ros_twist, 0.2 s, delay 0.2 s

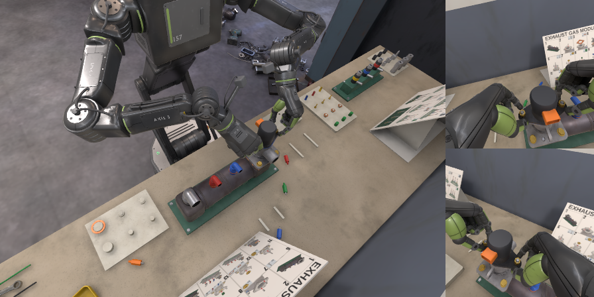R 520 -44 210, -9 42 -90, 99 17 -2, 9, tips 15 30 124, 15 64 125, 7 43 68, -10 41 61, -22 40 55. L 519 59 210, 7 -42 -90, -99 -16 0, 9, tips 16 -30 124, 15 -65 125, 6 -44 71, -9 -40 63, -21 -40 57. Base. Camera 769 -378 821, -40 35 -85, 58 81 6

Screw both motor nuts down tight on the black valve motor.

right_twist: {linear: {x: 0.004, y: -0.001, z: 0.003}, angular: {x: 0.01, y: -0.01, z: 0.27}}
right_gripper: {position: 0.006}
right_thumb: {thumb_x: 0.000, thumb_y: 0.011, thumb_z: 0.000}
right_index: {index_x: -0.001, index_y: 0.007, index_z: 0.001}
right_middle: {middle_x: -0.002, middle_y: 0.002, middle_z: 0.008}
right_ring: {ring_x: 0.000, ring_y: -0.003, ring_z: 0.008}
right_little: {little_x: 0.002, little_y: -0.003, little_z: 0.009}
left_twist: {linear: {x: -0.005, y: 0.002, z: 0.004}, angular: {x: 0.00, y: 0.01, z: 0.26}}
left_gripper: {position: 0.002}
left_thumb: {thumb_x: -0.003, thumb_y: -0.015, thumb_z: 0.000}
left_index: {index_x: 0.000, index_y: 0.010, index_z: 0.000}
left_middle: {middle_x: 0.000, middle_y: 0.000, middle_z: 0.006}
left_ring: {ring_x: 0.000, ring_y: 0.000, ring_z: 0.000}
left_little: {little_x: 0.000, little_y: 0.003, little_z: 0.005}
cmd_vel: {linear: {x: 0.000, y: 0.000}, angular: {z: 0.00}}
